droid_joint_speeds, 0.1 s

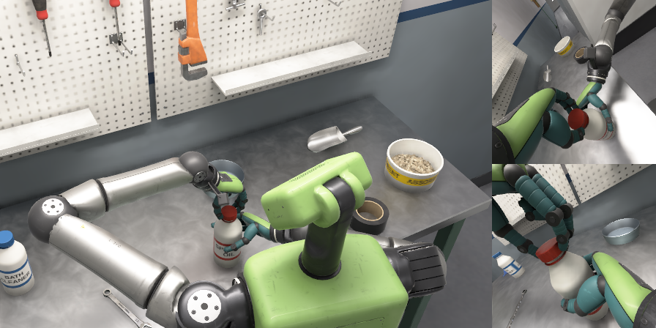R joints 34 36 -63 122 25 -34 98, 427 82 990, -11 90 -42, 99 12 0, 68, tips 15 11 124, 21 99 126, 4 88 126, -12 90 121, -27 90 108. L joints 109 49 -103 123 97 -49 3, 431 72 1091, 3 3 -100, -35 94 2, 34, tips 16 -23 124, 23 -73 125, 6 -71 125, -10 -43 56, -22 -42 51. Camera -570 366 2199, 70 -23 -67, -27 -96 5

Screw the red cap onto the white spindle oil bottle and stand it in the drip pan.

[0.00, 0.00, 0.00, 0.00, 0.00, 0.00, 0.00, 0.45, 0.000, 0.000, 0.000, 0.000, 0.000, 0.000, 0.000, 0.000, 0.000, 0.000, 0.000, 0.000, 0.000, 0.000, 0.000, -0.44, -0.16, 0.44, -0.56, 1.07, -0.61, -2.18, 0.80, 0.000, 0.000, 0.000, 0.000, 0.000, 0.000, 0.000, 0.000, 0.000, 0.000, 0.000, 0.000, 0.000, 0.000, 0.000]
